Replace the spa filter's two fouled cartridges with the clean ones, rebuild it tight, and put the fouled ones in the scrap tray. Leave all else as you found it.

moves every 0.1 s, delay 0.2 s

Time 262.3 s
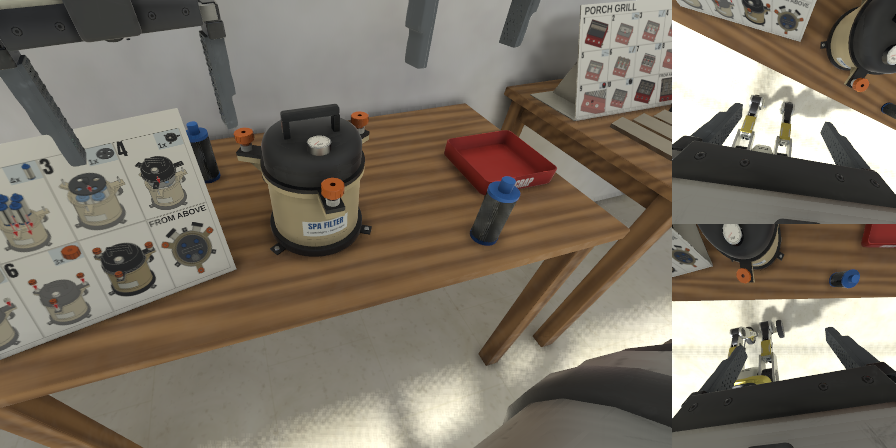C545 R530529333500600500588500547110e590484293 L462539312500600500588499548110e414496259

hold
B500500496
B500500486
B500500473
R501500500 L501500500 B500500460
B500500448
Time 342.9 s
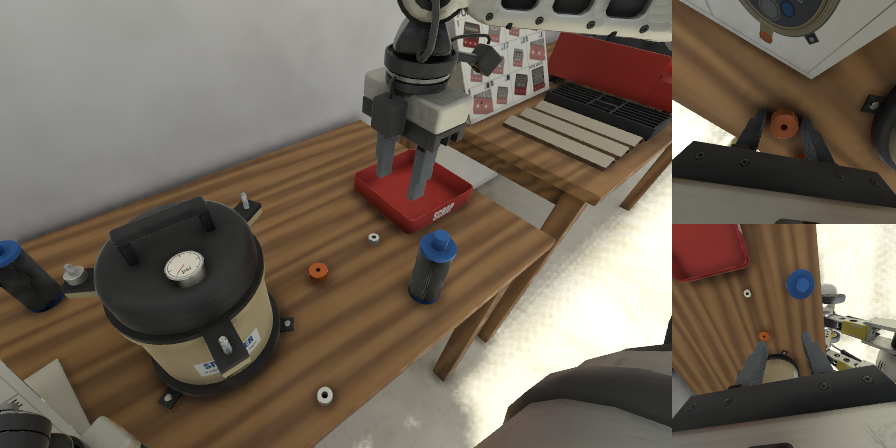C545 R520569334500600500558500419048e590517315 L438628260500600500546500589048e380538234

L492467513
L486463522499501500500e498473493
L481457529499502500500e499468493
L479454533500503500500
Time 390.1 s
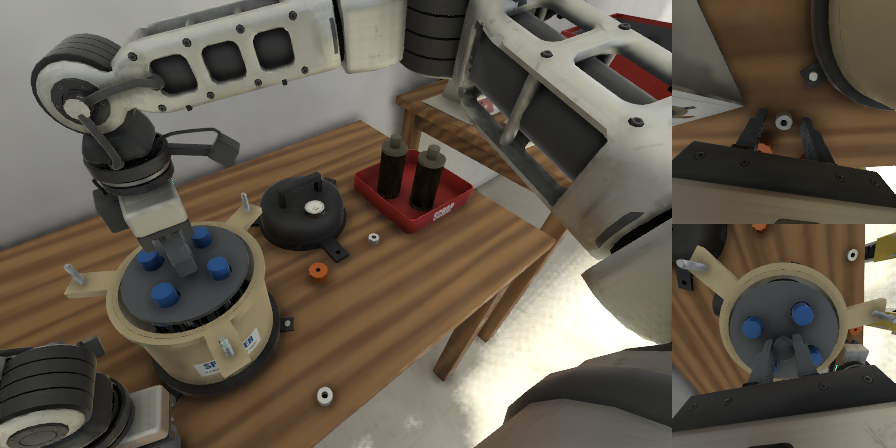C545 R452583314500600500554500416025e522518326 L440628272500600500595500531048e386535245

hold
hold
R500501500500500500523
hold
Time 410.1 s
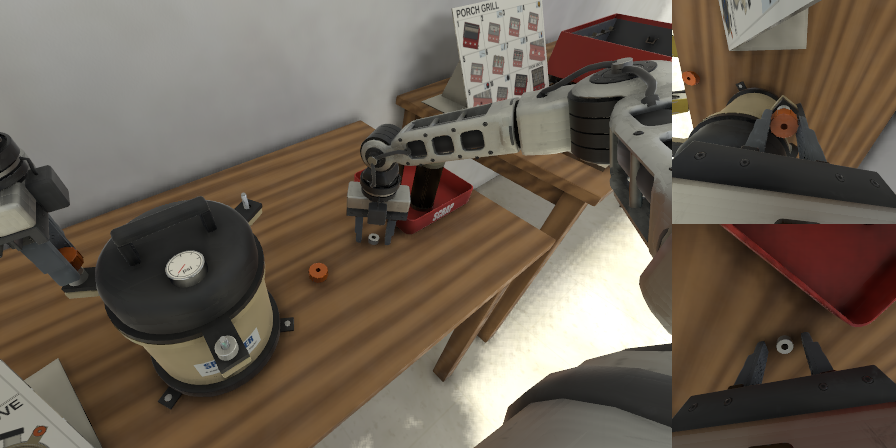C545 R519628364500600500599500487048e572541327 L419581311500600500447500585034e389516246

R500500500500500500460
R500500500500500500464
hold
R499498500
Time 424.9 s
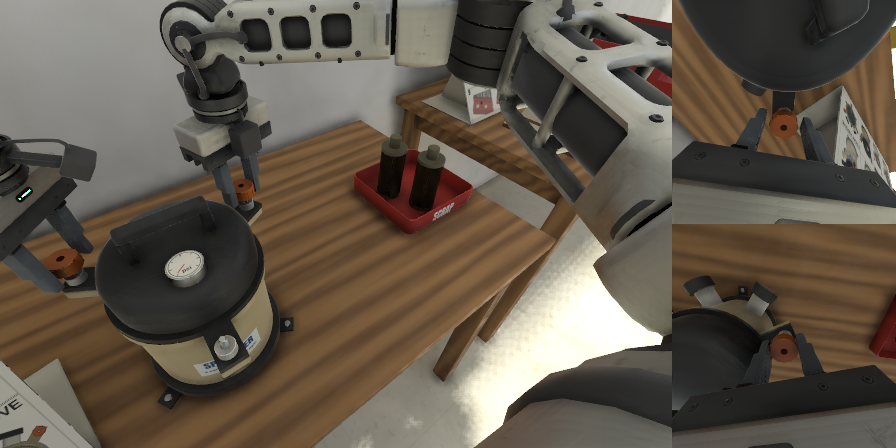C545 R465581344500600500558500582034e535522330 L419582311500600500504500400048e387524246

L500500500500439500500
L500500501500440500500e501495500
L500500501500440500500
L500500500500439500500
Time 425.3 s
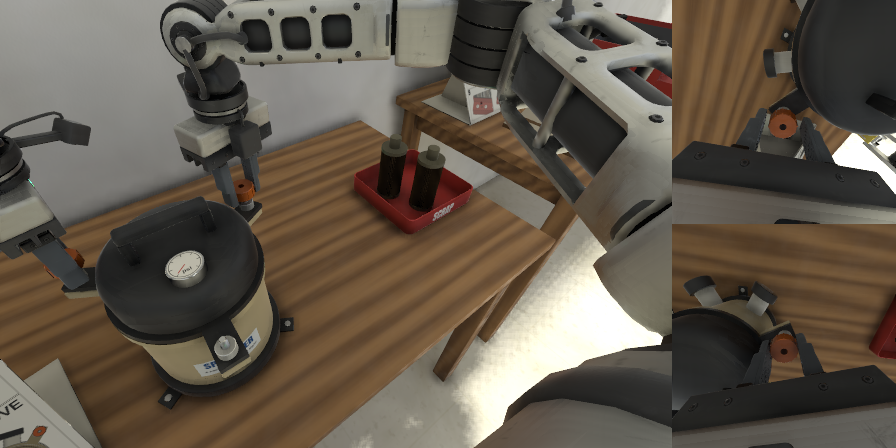C545 R465582344500600500558500582034e536522330 L419582311500600500580500441048e387523246

L499500500500439500500e500496499
L499500500500440500500
L500500501500440500500
L500500500500439500500e501496500
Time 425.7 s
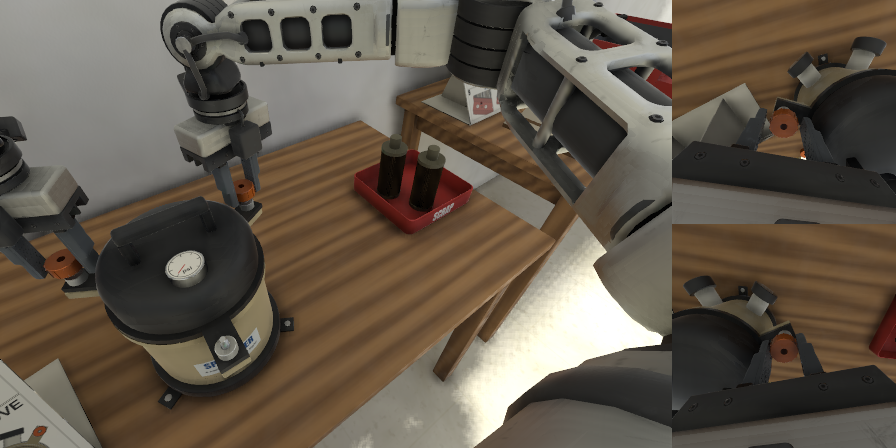C545 R465582344500600500558500582034e536522330 L419582311500600500597500525048e388521246

L500500500500439500500
L500500500500439500500e502492500
L500500500500440500500
L500500501500440500500
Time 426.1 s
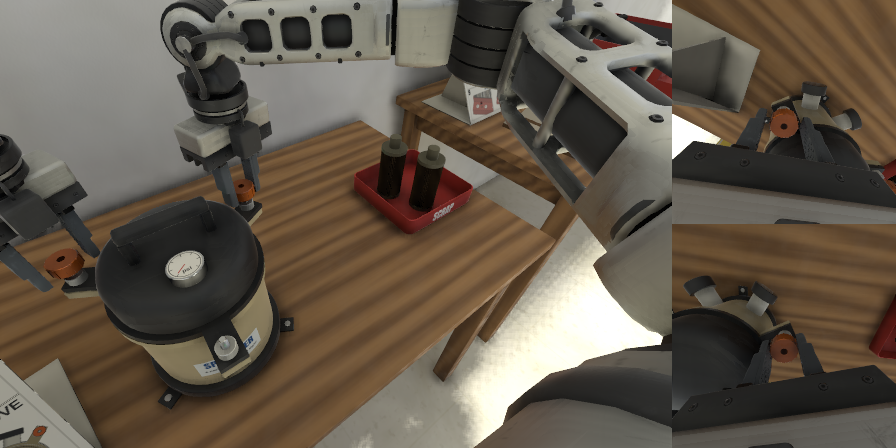C545 R465581344500600500558500581034e536522330 L419582311500600500541500591048e388520246

L500500501500439500500
L500500500500452500500e501495500
L500500500500476500500
hold
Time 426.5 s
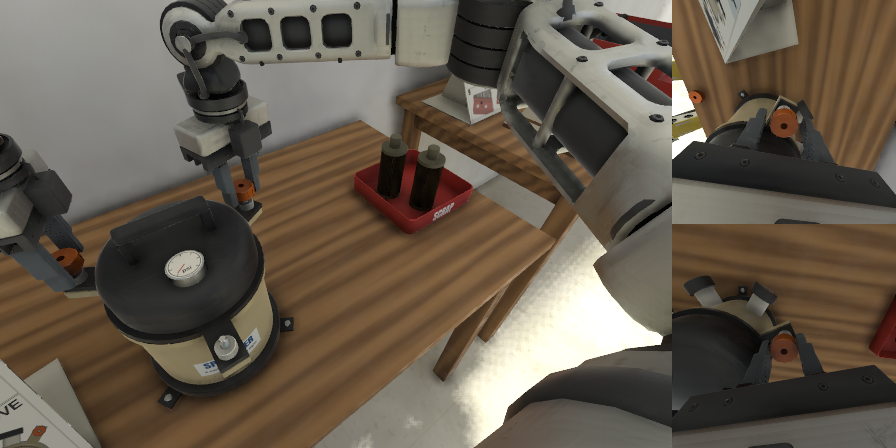C545 R465581344500600500558500581034e536522330 L419582311500600500456500590048e389517246

hold
L499500500500501500460
L499500500500501500460
L500500500500500500461
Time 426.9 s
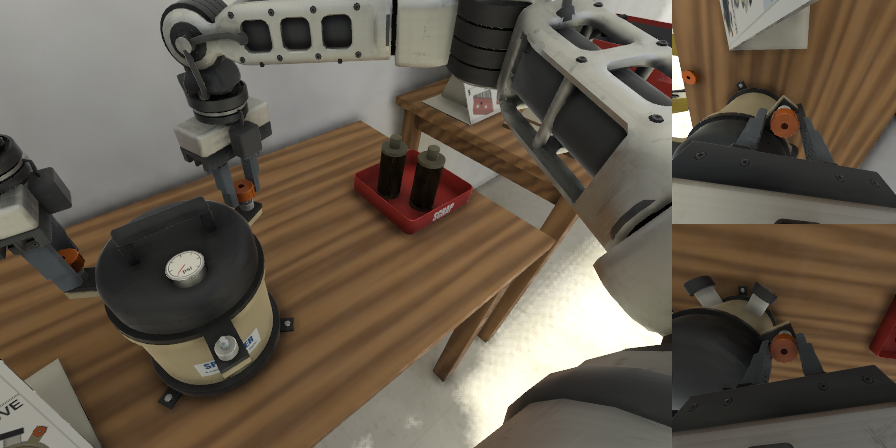C545 R465582344500600500558500582034e536522330 L419582311500600500446500584048e389517246

L500500500
R500502500500504499500 L500500500500504500500
R500502500500525500500 L500500500500525500500
R500502500500547500500 L500500500500547500500
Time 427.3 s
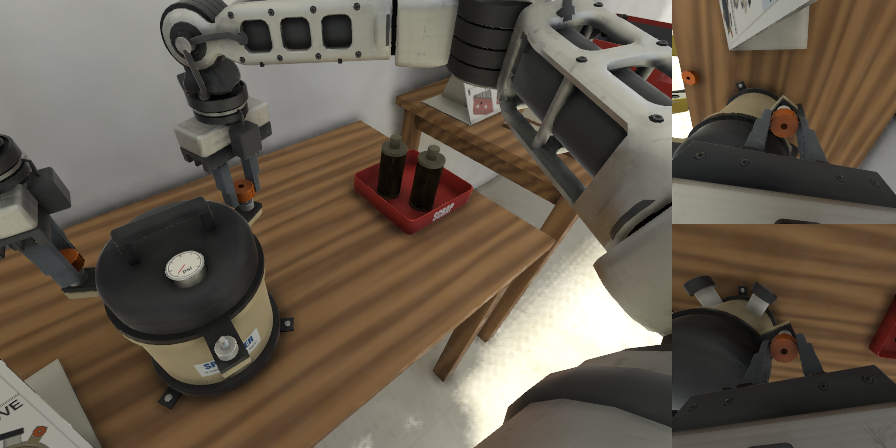C545 R465582344500600500558500582034e536522330 L419582311500600500446500584035e389517246

R500502500500559499500 L500500500500558500500e499503499
R500502500500561500500e498494499 L500500500500561500500
R500502500500561500500 L500500500500561500500
R500503500500561500500 L500500500500561500500
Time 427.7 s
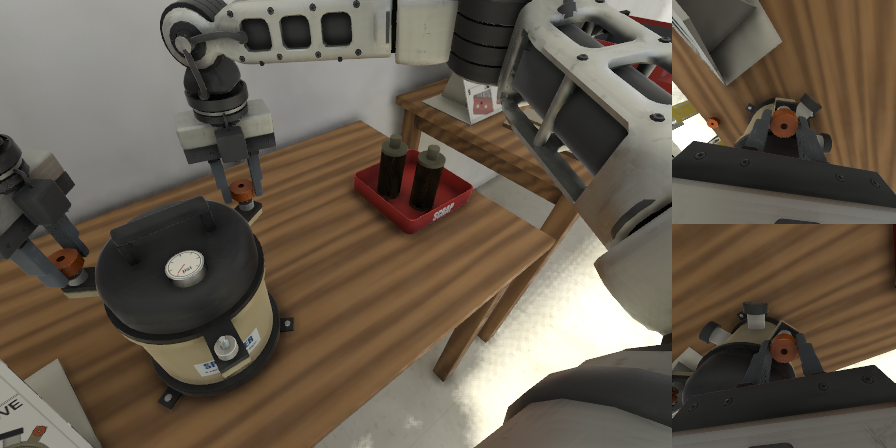C545 R465581344500600500596500527034e535521330 L419582311500600500511500599035e388518246

R500503500500561500500 L500500500500560500500e499505500
R500502500500561500500 L500500500500560500500
R500502500500561500500e498493498 L500500500500561500500e499503499
R500502500500561500500 L499500500500561500500
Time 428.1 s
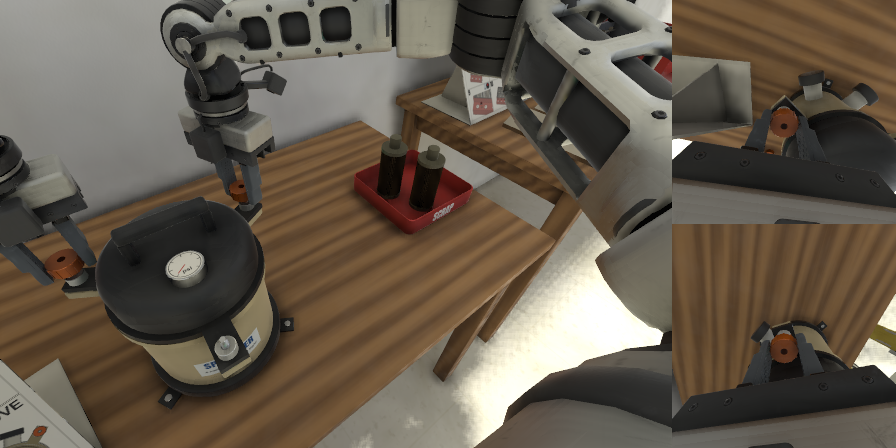C545 R465582344500600501581500442034e535519329 L419582311500600500584500554035e388520246

R500502500500561500500 L499500500499561500500
R499502500500561500500 L499500500499561500500e499502499
R499502500500561500500 L500501500500561500500
R499502500500561500500 L500501500499560500500
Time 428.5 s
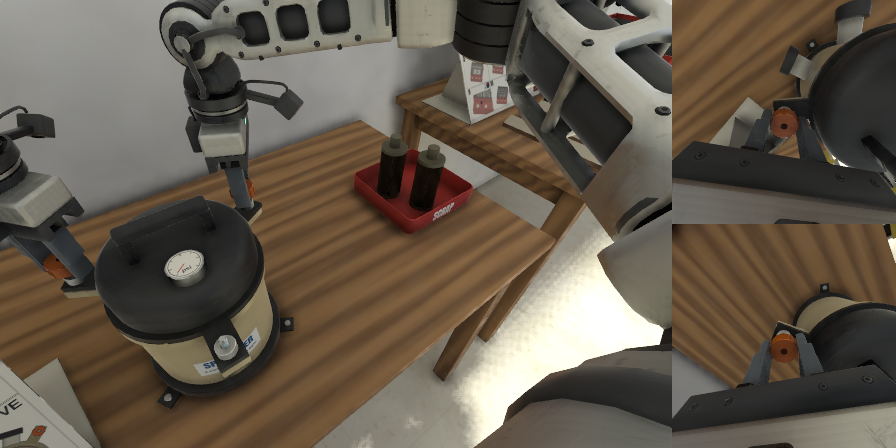C545 R465581344500600500506500400034e535516329 L419582311500600500595500467035e387522246

R499502500500561500500e498492497 L500501500499560500500e500503501
R499502500500561500500 L500501500499561500500
R499502501500561500500 L500501500499561500500
R499502501500561500500 L500501500499561500500e500501500
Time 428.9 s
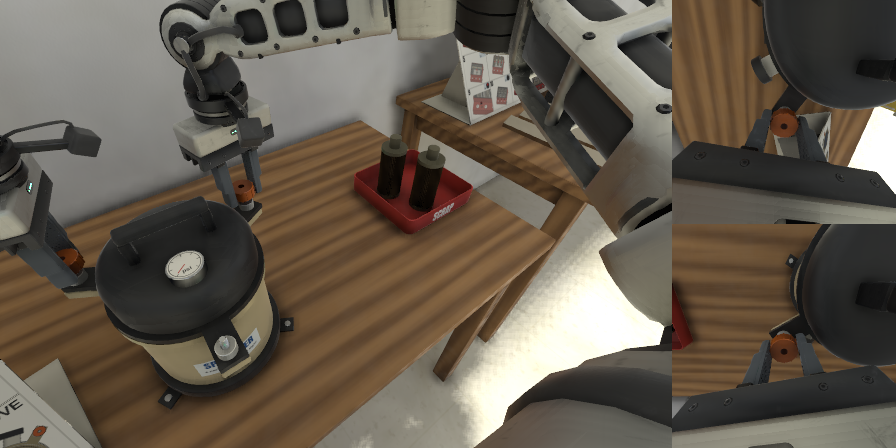C545 R465582344500600500426500433034e534513328 L418582311500600501534501406035e387523246

R499502501500561500500 L500501500499561500500
R499502501500561500500 L500501500499561500500
R500502501500561500500e496490496 L500501500499561500500e500502501
R500502501501561500500 L500501500499560500500
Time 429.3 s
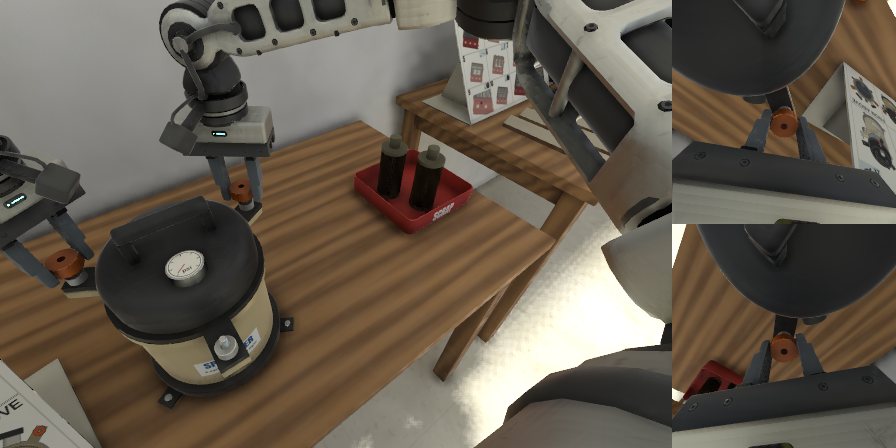C545 R465582344500600500401500516034e533510327 L418582311500600501448501415035e387525246

R500502501500562500500 L500501500499560501500
R500502501500557500500 L500501500499557501500e501502502
R500502501500536500500 L500501500499536501500
R500502501500514500500 L500501500500514501500
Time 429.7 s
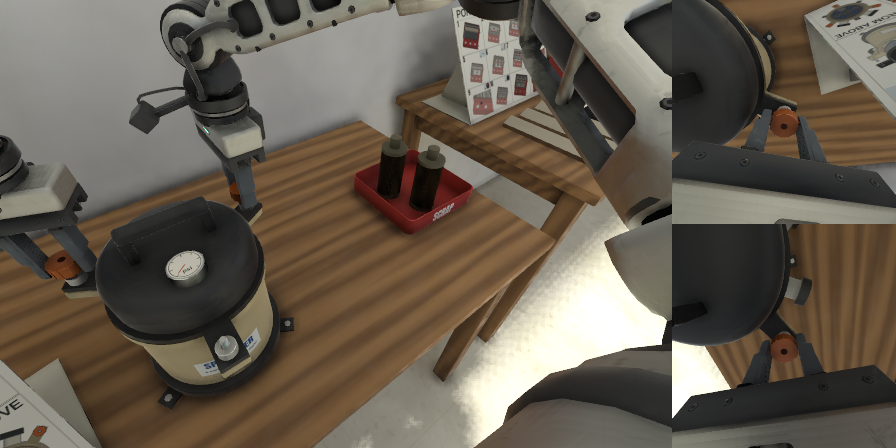C545 R465582344500600500450500587034e532506325 L419582311500600501401501486035e387526246

hold
hold
R500502501500499500514 L500501500500499501513
hold
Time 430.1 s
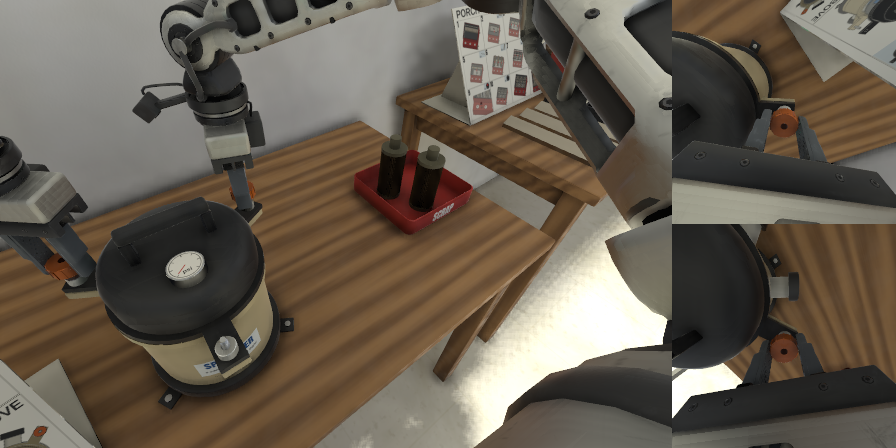C545 R465582344500600500470500596034e531505324 L419582311501600501400500508035e387527246

hold
R500500500 L500499501500500500500
R500500499500496500500 L500499500500496500500
R500500500500475500500 L500500500500475500500
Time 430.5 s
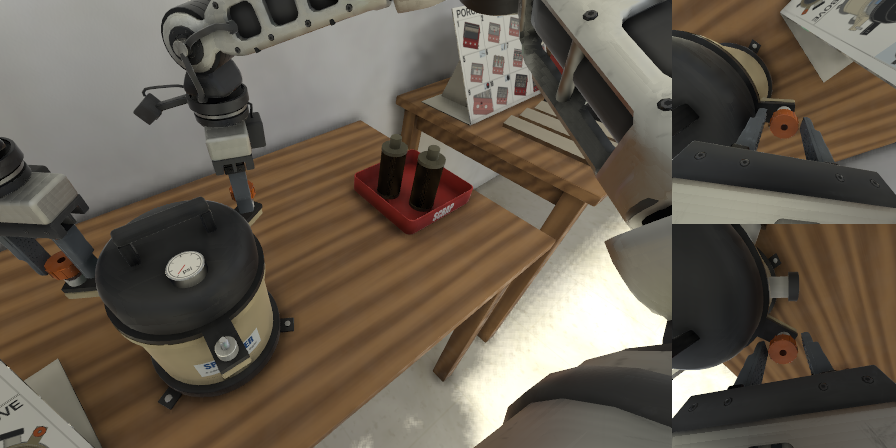C545 R465583344500600500470500595048e531505324 L419583311500600500400500508048e387527246

R500500500500453500500 L499500500500453500500e501496501
R500500500500442500500 L499500500500442500500
R500500500500440500500 L500500500500440500500
R500499500500440500500 L500500500500439500500e501496501
